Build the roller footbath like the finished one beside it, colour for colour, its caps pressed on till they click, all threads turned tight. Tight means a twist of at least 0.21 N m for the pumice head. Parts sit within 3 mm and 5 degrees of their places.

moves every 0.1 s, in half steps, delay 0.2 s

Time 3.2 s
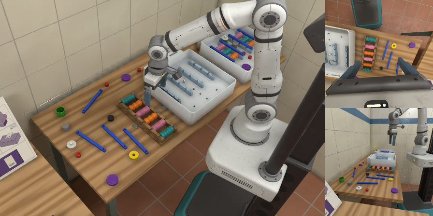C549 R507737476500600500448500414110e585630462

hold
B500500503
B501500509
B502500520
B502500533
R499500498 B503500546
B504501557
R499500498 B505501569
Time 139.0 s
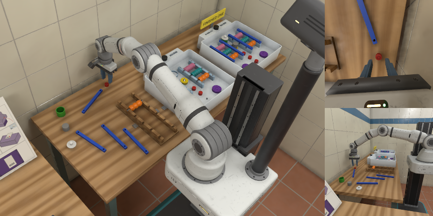C549 R449805564500600500422500563037e497707495

hold
R497512495
R494526492
R496532493
R499528498
R500520500
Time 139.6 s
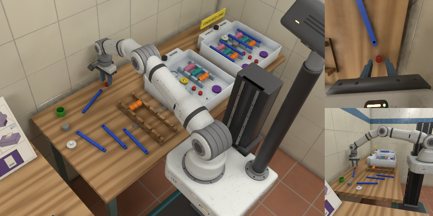C549 R448809563500600500422500563037e496709495

R500514500
hold
hold
R500500500500500500463
hold
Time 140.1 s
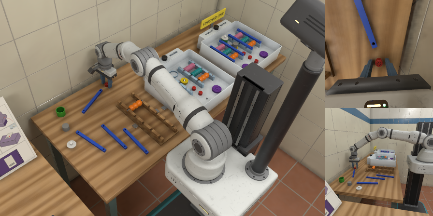C549 R448813563500600500422500563037e496712495

hold
hold
hold
hold
R500496500
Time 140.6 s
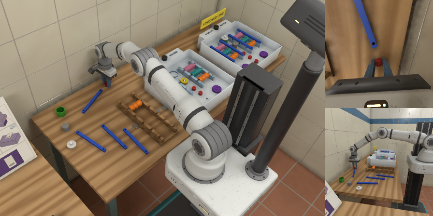C549 R448813563500600500422500563021e496712495

R500478500
R505456497
R528434493
R553424489500502500500
R576428486
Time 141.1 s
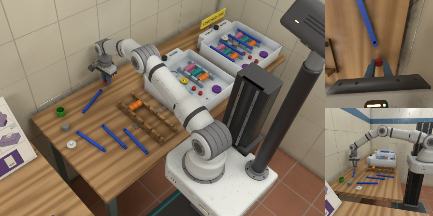C549 R449807563500600500422500563020e496708495

R592442482498504501500
R601456477
R607466476499504498500
R610474477
R610478477499504498500
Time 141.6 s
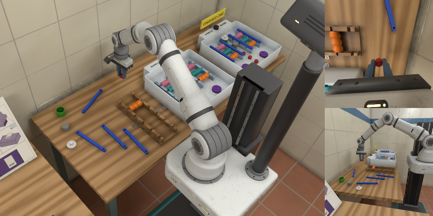C549 R472791558499600500424499565020e508682491

R610482477
R610484477500504500500
R610488477
R612492476499504498500
R612494476
